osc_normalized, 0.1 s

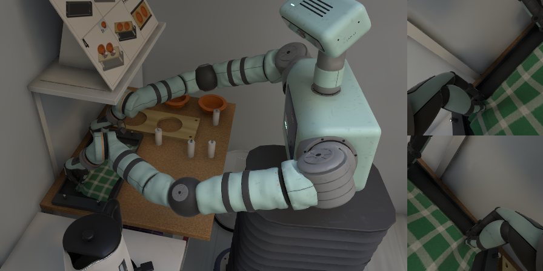R 670 -150 845, 5 -1 -100, 99 -9 5, 0, tips 13 32 105, 20 40 105, 4 40 106. L 688 25 845, 5 -1 -100, -99 11 -5, 0, tips 13 -30 105, 21 -41 105, 5 -41 106. Base. Camera 331 772 1692, 0 -77 -64, -100 -6 7

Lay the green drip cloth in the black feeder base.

[0.002, 0.000, 0.001, 0.000, 0.000, 0.000, 1.00, -0.003, -0.017, 0.005, 0.002, 0.011, 0.002, -0.001, 0.007, 0.002, 0.006, -0.002, 0.001, 0.000, 0.000, 0.000, 1.00, -0.001, 0.010, 0.006, 0.005, -0.009, 0.010, 0.001, -0.012, 0.003, 0.000, 0.000, 0.000]
